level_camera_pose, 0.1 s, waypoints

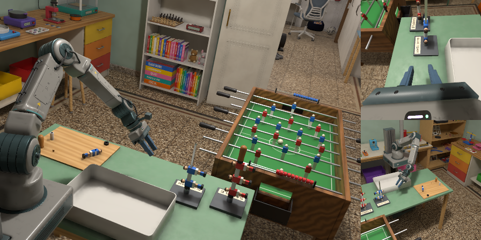R 3 850 1310, 65 74 -15, -24 1 -97, 37. Base. Camera 1011, 7 46 88, 99 -15 0
R501712577565574485476501403037 B500500500

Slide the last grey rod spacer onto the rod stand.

R478715587565574485477501403037 B501500500
